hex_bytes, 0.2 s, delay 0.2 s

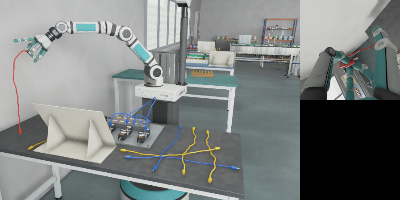R -721 175 1515, -70 60 -37, 67 40 -62, 11, tips 0 -14 132, 89 -29 145, 8 11 133, -8 11 132, -97 -31 142. Base. Camera 1499, 0 29 96, 100 -1 0

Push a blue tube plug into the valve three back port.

A078528CC747957794FFF800800800800800800800800800800800800800800800800800800
